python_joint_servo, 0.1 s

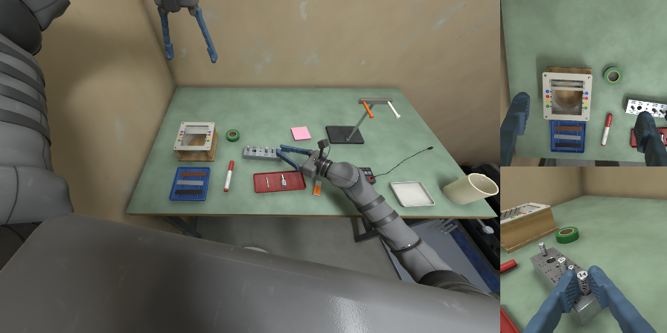R joints 14 36 -37 108 -108 34 -54, 528 -32 51, 48 84 -26, 87 -50 0, 12. L joints 111 38 -94 71 150 -130 84, 614 293 336, 0 0 -100, 6 -100 0, 124. Camera 89 13 593, 53 10 -84, 18 -98 0
right.servo_j([0.252, 0.627, -0.640, 1.881, -1.880, 0.589, -0.936])
right.gripper.move(0.012)
left.servo_j([1.930, 0.668, -1.644, 1.231, 2.609, -2.269, 1.460])
left.gripper.move(0.124)

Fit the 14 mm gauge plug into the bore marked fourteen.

right.servo_j([0.251, 0.625, -0.641, 1.876, -1.873, 0.587, -0.946])
right.gripper.move(0.000)
